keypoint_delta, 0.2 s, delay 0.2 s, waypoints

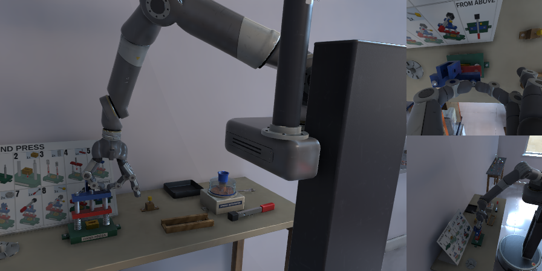R -304 407 1002, -10 99 -1, 93 10 35, 6, tips 0 -17 158, 30 99 174, 0 12 159, -30 100 173. Base. Camera 558, 1 20 98, 100 -5 0

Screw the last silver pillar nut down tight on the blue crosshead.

R500501502501501484498500519t500496500i500502498m500504500r500506497 B500500500
